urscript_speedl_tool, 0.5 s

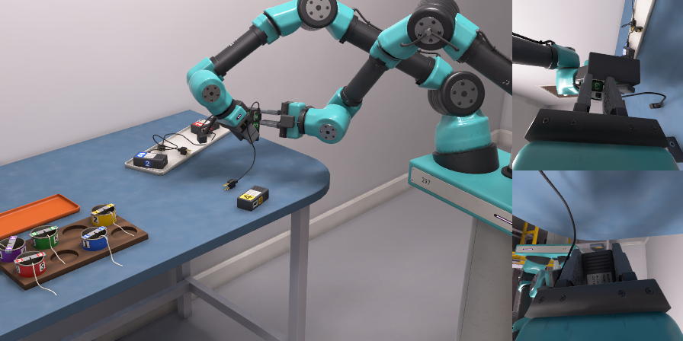R -22 761 1908, 56 79 23, -54 15 83, 45. L 30 704 1901, -93 2 37, -7 97 -23, 20. Camera 875, 0 41 91, 100 0 0

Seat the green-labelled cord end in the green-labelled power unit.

speedl(in_tool([0.000, 0.000, 0.000, 0.00, 0.00, 0.00]), a=5) # right
rq_move(161) # right
speedl(in_tool([-0.004, 0.000, -0.005, 0.01, -0.01, -0.01]), a=5) # left
rq_move(255) # left
